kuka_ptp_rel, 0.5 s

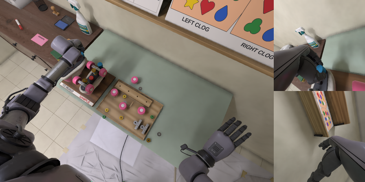R joints -26 0 136 123 21 -151, 444 -256 299, 75 -49 -44, 58 16 80, 96, tips 15 -12 123, 26 105 124, 5 106 125, -16 106 122, -40 102 103. L joints 0 45 86 21 -59 44, 464 615 157, -1 0 -100, -77 -64 1, 21, tips 16 -24 124, 22 -59 125, 5 -61 126, -12 -43 56, -28 -40 51. Torso joints 602. Base. Head 33 69. Camera 207 30 869, 30 20 -93, 54 -84 0

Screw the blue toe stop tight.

L: PTP_REL {A1 2.81, A2 -2.06, A3 -2.72, A4 -4.84, A5 -3.03, A6 5.64}
L: GRIP(5.6)
